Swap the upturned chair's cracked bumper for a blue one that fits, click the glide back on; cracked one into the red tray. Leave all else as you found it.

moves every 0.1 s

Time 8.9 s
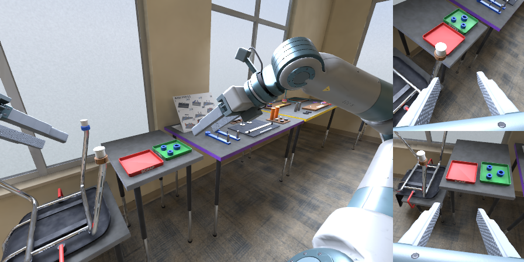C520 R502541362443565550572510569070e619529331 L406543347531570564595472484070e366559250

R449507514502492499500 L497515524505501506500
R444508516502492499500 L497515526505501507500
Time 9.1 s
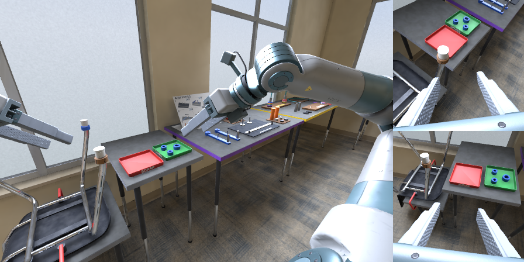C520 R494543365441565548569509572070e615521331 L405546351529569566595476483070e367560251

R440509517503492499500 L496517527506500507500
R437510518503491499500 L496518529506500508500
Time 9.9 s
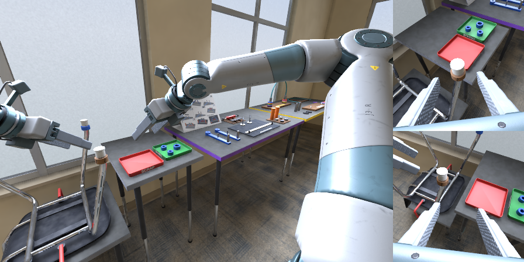C520 R452550378436566538554503584070e579494341 L403558371519564574598494480070e372567256

R443508516503492499500 L498509515504500504500
R454506513502493500500 L499506511503500504500
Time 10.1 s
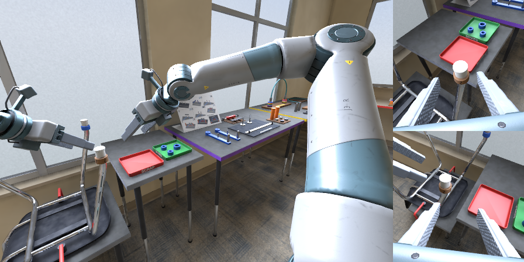C520 R442552380435567536549501587070e570491344 L402560374517563576598497480070e373568257

R465503510502495500500 L500504508
R480500506 L500502505
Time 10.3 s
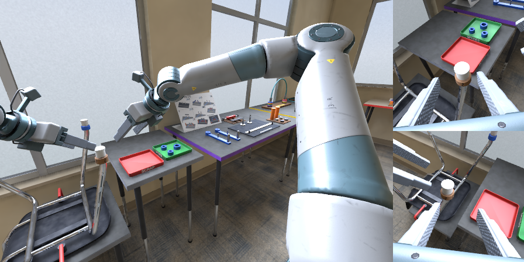C520 R436554383434566534546501589070e563491346 L402561376516563576598500480070e374568257

hold
R497498500
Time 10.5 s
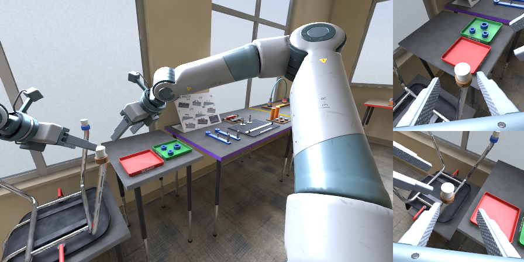C520 R433554383433566534546500589070e561491347 L402561376516563576598500480070e374568258

hold
hold
hold
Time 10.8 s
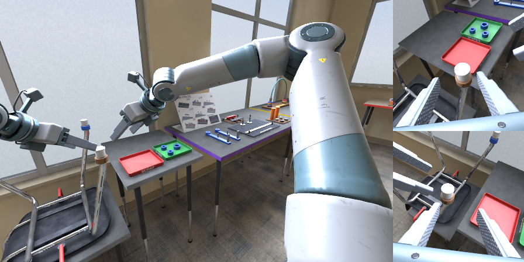C520 R433553384433566534546500589070e561491347 L402561377516563576598500480070e374568258

hold
L500499498
R501498497 L500498497
R501497497
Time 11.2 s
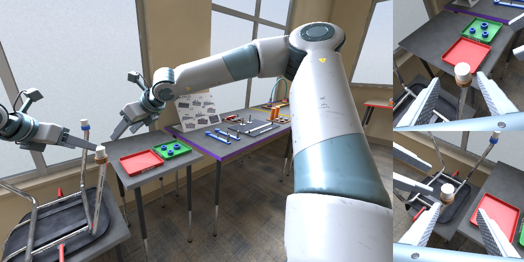C520 R433553383433566534546500589070e561491347 L402561376516563576598500480070e374568258

hold
hold
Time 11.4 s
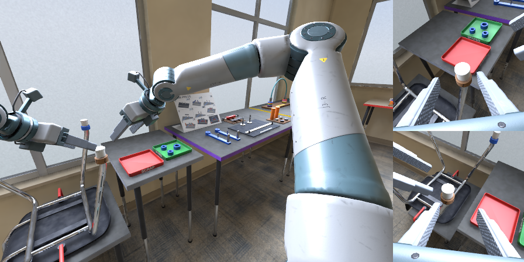C520 R433553383433566534546500589070e561490347 L402561376516563576598500480070e374568258

hold
L502503504
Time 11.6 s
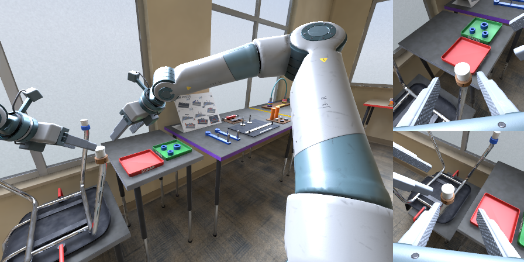C520 R433553383433566534546500589070e561490347 L402561376516563576598500480070e374568258

L505508511
L510516521
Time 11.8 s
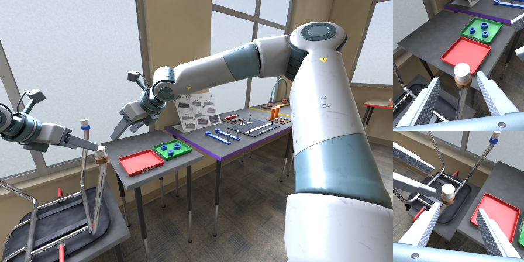C520 R433553383433566534546500589070e561490347 L403563378516563576598500480070e375569259

L513521529
L513523531e523509521
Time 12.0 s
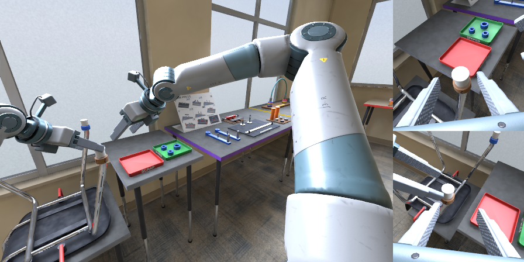C520 R433553383433566534546500589070e561490347 L405567384516563576598500480070e378570261

L511520528e522510518
R500499498 L508516522
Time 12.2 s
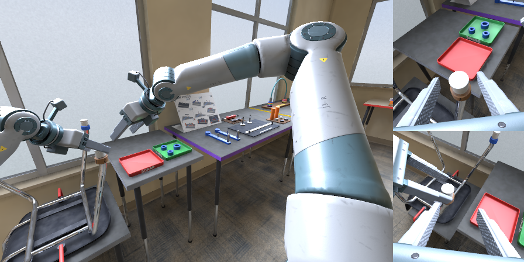C520 R433553383433566534546500589070e561490346 L407570388516563576598500480070e381571264

L505512516
L502508509
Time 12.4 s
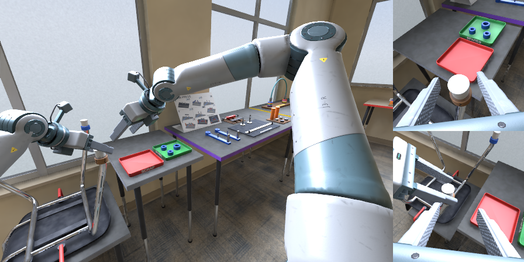C520 R433553383433566534546500589070e561490347 L408573391516563576598500480070e384572266

hold
L500500501
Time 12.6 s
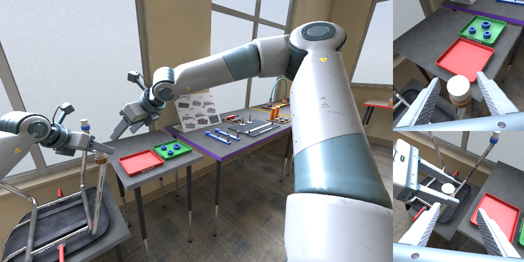C520 R433553383433566534546500589070e561490347 L408574392516563576598500480070e384572267

hold
L500498499501500500460
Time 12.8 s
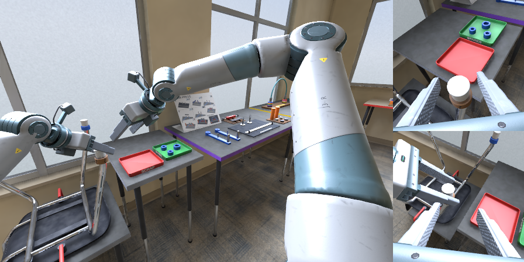C520 R433553383433566534546500589070e561490347 L408574392516563576598500480070e385572267

L500498498501500500460
L500499498501500500460
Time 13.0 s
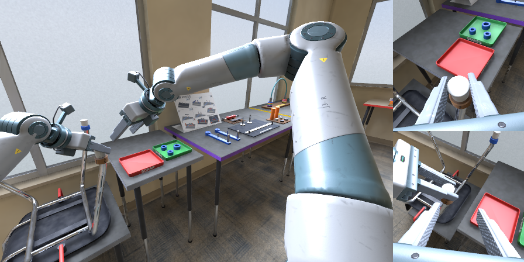C520 R433553383433566534546500589070e561490347 L408573392516562577598500480036e384572267

L500499498500500500463
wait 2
L500493498
L500486498
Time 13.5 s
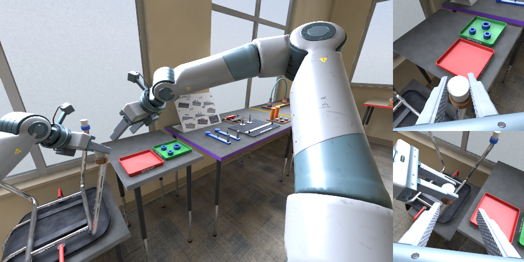C520 R433553383433566534546500589070e561490347 L408573392516562577598500480036e385572267

L500479498
L500470498
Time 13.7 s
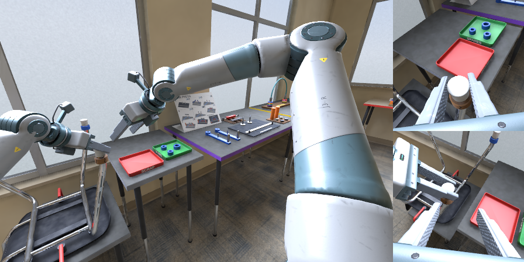C520 R433553383433566534546500589070e561490346 L408571392516562577598500480036e385571267

L500468497
R499500499 L498468496
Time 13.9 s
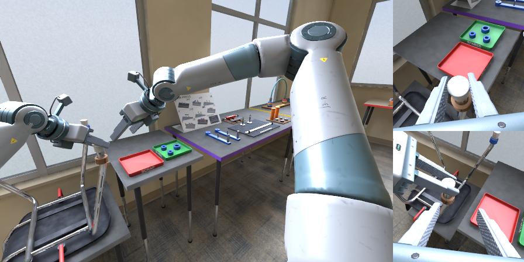C520 R433553383433566534546500589070e561490347 L408567392516562577598500480036e385567268

R495504499 L492472488
R489510499e487509511 L485478477
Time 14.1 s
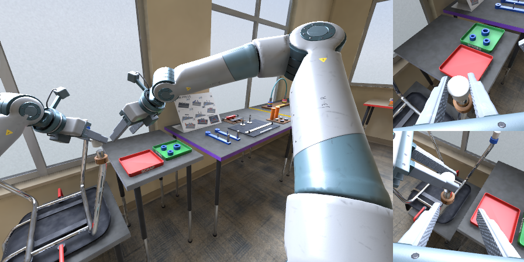C520 R433554383433566534546500589070e560490347 L407561391516562577598500480036e385564268

R479519498e477514517 L476487463
R469527499e468521524 L468492452
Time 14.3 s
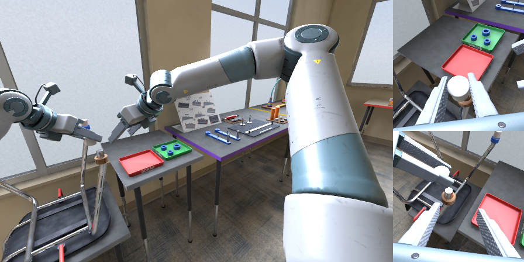C520 R431555383433566534546500589070e557492349 L405559388516562577598500480036e381564265

R461535499500499500500e461529530 L464496447
R457538500e456533531 L465497447
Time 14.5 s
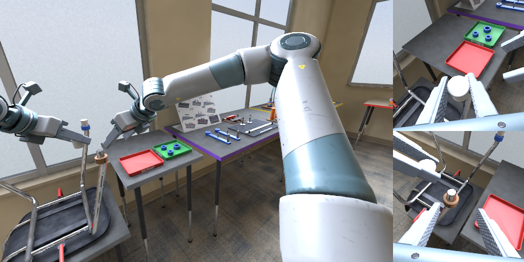C520 R424561383433566534545500589070e551495353 L398558378515562577598500480036e374566258

R458539504e454530526 L472498456
R461537508500500501500 L480498467
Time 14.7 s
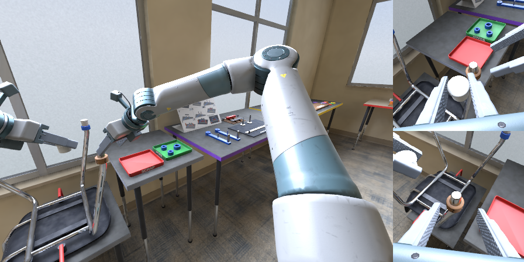C520 R417568384433567534545500589070e545501358 L393557370516562577598500480036e369568252

R467531510 L489499480
R474524509
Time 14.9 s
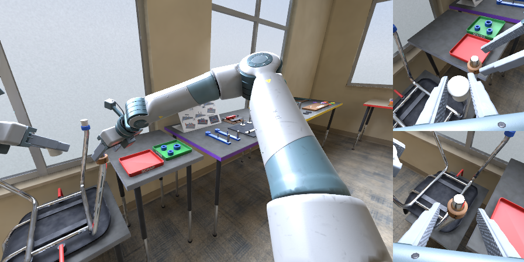C520 R411575386433566534545500589070e538504360 L390557366516562577598500480036e367569249

R480518507 L499499496
R486513506
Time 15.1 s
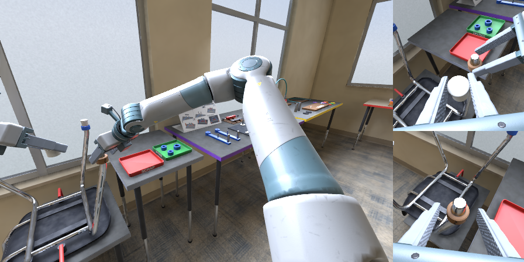C520 R408577387433566534545500589070e534506361 L390558365516562577598500480036e367569249

R491508503
hold
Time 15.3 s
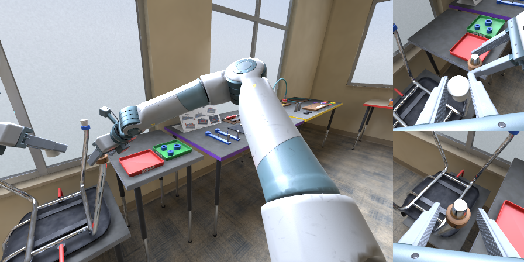C520 R405580388433566534545500589070e531507362 L390557365516562577598500480036e367569249

hold
hold
hold
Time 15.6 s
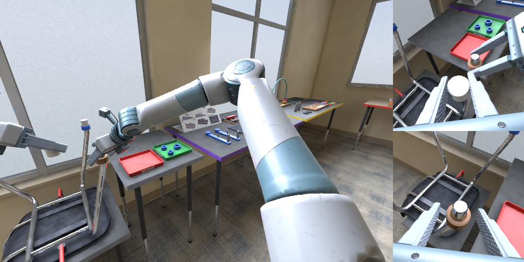C520 R405580388433566534545500589070e531507362 L390557365516562577598500480036e367569249

R501499499500500500460
R500499499500500500460
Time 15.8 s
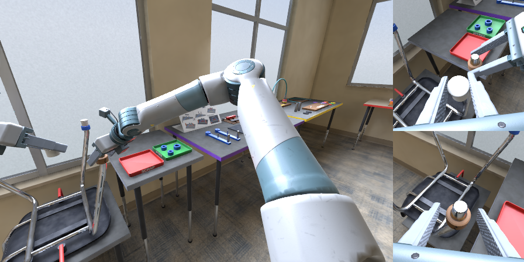C520 R405580388433566534545500589068e531507362 L390557365516562577598500480036e367569249

R500499499500500500460
R500499499500500500460
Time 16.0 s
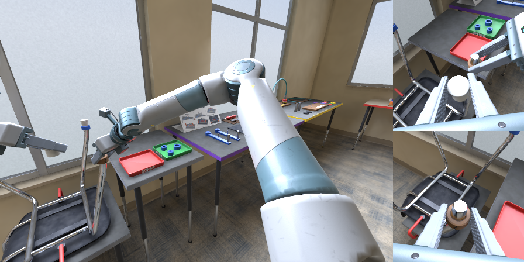C520 R405580389433566534545500589043e531507362 L390557365516562577598500480036e367569249

R500499499500500500490
R500499499500500500490
R500499499500500500490
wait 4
R500491499
R500483499
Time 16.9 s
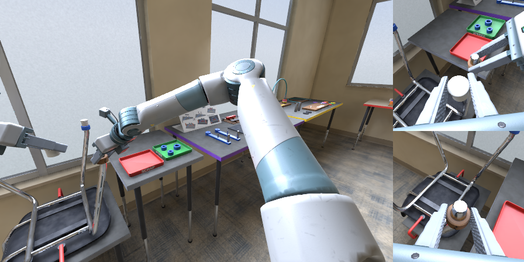C520 R405580388433566533545500589043e531507362 L390558365516562577598500480036e367569249

R500472499e503495497
R500461498e507498499
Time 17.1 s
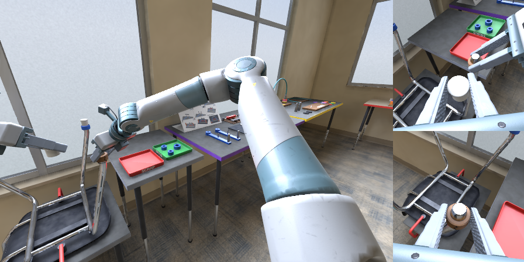C520 R405577388434567533545501589043e531505361 L390558365516562577598500480036e367568248

R500454498e508497499
R500452499e506493496
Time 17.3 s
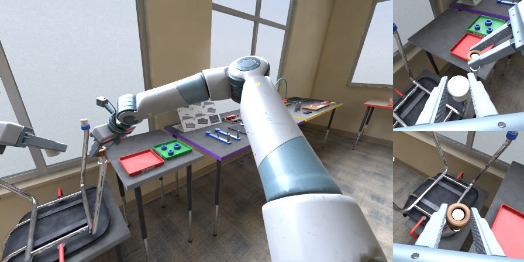C520 R405571388434567533545501589043e533505361 L390557365516562577598500480036e367568248

R502451501502501502500e505490494
R505456507502502501500e504492495
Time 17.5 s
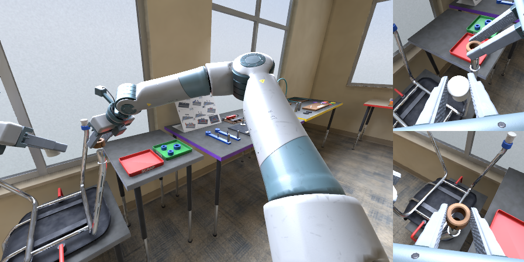C520 R405562389433566534545500589043e534503360 L390557365516562577598500480036e367568249

R510478518501504500500e503500500
R512496533500505500500e502508505
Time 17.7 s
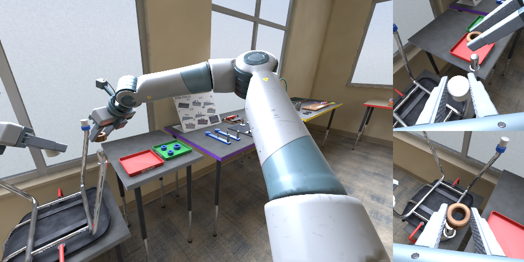C520 R407558392434566536547500588043e535502359 L390557365516562577598500480036e367569249

R516511546499507500500
R520518555500509500500
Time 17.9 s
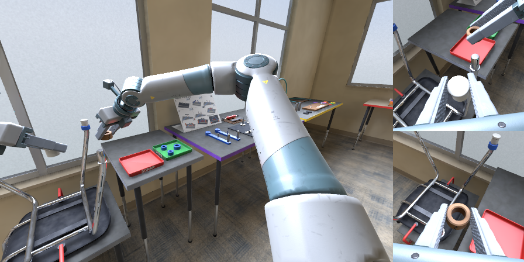C520 R409561400435566538551500586043e537504360 L390557365516562577598500480036e367569249

R522525557500509500500
R521532555501509500500
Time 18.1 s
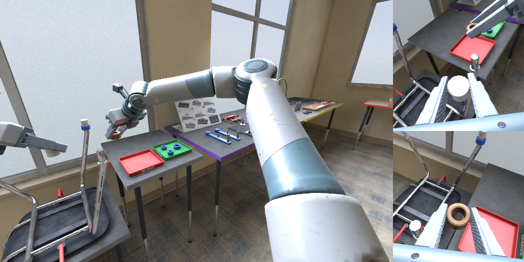C520 R413565410437566541555500583043e537507362 L390557365516562577598500480036e367569249

R519541549501508500500
R517548544501507500500
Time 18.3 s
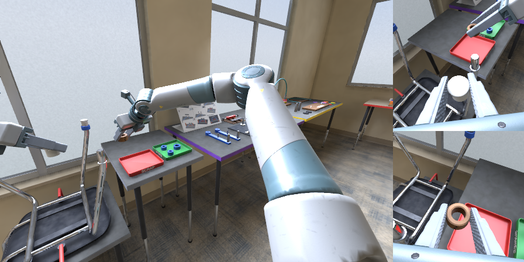C520 R416572418439566544559500581043e538510364 L390557365516562577598500480036e367569249

R514554538500506500500
R513557533500505500500
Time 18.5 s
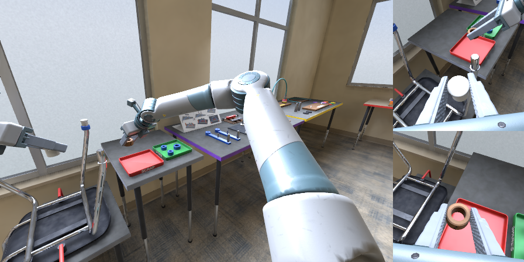C520 R418581425441566546561500579043e537514366 L390557365516562577598500480036e367568249

R512557530500504500500
R511553527501504500500
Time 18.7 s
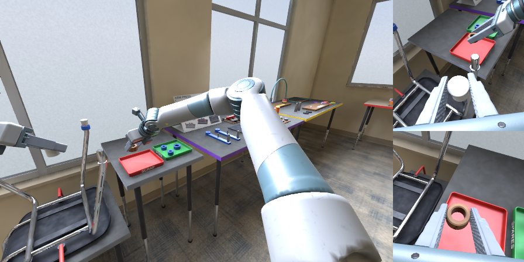C520 R420591430442566547563500578043e536519368 L390557365516562577598500480036e367568249

R509542521
R506530515501502500500
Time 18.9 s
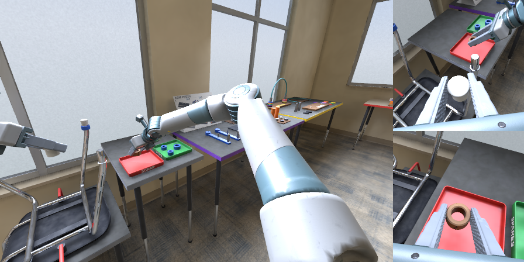C520 R422598434443566548564500576043e535523369 L390557365516562577598500480036e367568248

R504516508
R502507503
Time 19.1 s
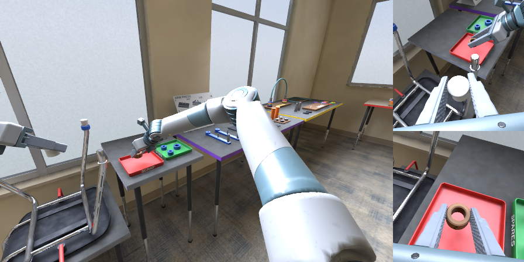C520 R422601435443566549565500576043e534525370 L390557365516562577598500480036e367568249

hold
hold
hold
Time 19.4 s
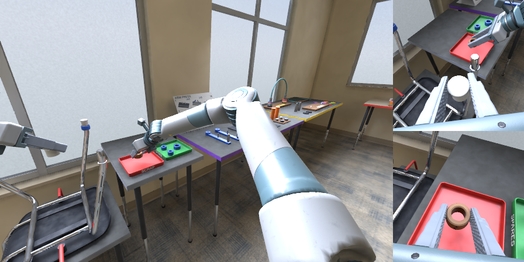C520 R422602436443566549565500576043e534526370 L390557365516562577598500480036e367568249

R500506499
R500513499
